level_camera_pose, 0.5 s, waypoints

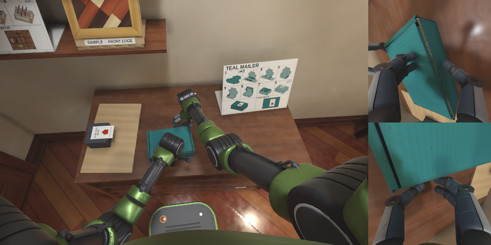R -28 900 495, -46 88 -11, -87 -47 -13, 18, tips 0 -19 146, 12 17 147, -12 17 147. L -30 877 323, 18 86 48, -30 51 -80, 51, tips 0 34 146, 12 -34 147, -12 -33 146. Base. Camera 956, 0 87 49, 100 0 0
R493725374454588489413453487018t500500500i500500500m500500500 L492719331518586548470551420051t500500500i500500500m500500500 B500500500

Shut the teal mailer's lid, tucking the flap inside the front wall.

L492722331517586547470550419049i500504499m500499500
